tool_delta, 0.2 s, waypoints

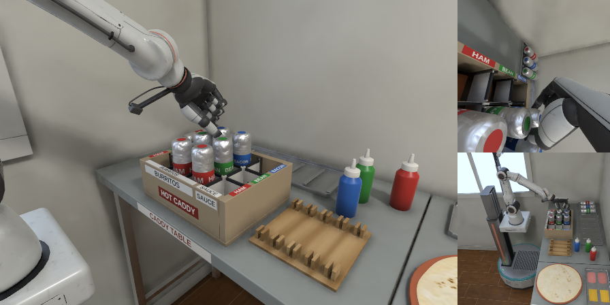R -29 222 714, 62 79 5, -12 2 99, 26, tips 20 34 176, 21 99 177, 9 62 94, -13 58 84, -30 58 76. Base. Camera 1263, 0 36 93, 100 1 0

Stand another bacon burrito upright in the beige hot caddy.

R496502498499501500486t502513497i501488497m500501496r499501497l500501497 B501501500
